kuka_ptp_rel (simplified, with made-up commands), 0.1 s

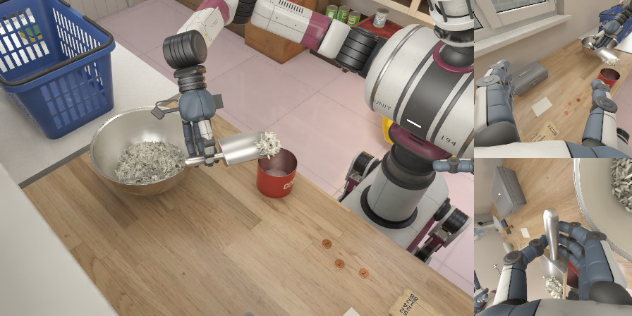R joints 136 63 68 95 129 61 -43, 630 -267 163, 31 58 -75, -26 -71 -66, 9, tips 0 -14 144, 23 14 146, 0 12 147, -23 12 146. L joints 148 80 86 139 91 43 -66, 494 176 328, 73 -62 -29, -67 -72 -18, 126, tips 0 76 145, 23 -74 147, 0 -74 147, -23 -74 147. Torso joints 143. Camera 981 172 800, -47 -46 -75, -71 70 1

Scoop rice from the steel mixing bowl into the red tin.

R: PTP_REL {A1 -0.90, A2 -0.94, A3 0.43, A4 -0.31, A5 0.91, A6 0.20, A7 -1.94}
R: GRIP(0.1)
L: PTP_REL {A1 0.00, A2 0.46, A3 -0.10, A4 -0.19, A5 -0.03, A6 0.20, A7 -0.27}
